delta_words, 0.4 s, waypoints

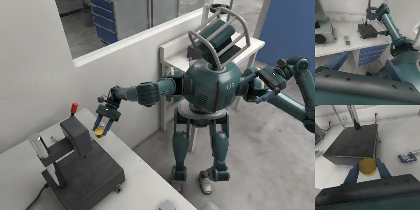R -281 808 702, -40 52 -76, -89 0 46, 49. L 379 565 704, -85 47 -23, -25 1 97, 110. Camera 933, 0 67 74, 100 0 0

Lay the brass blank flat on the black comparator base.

R right 14 up 19 near 77 cw 4 close 10 L right 1
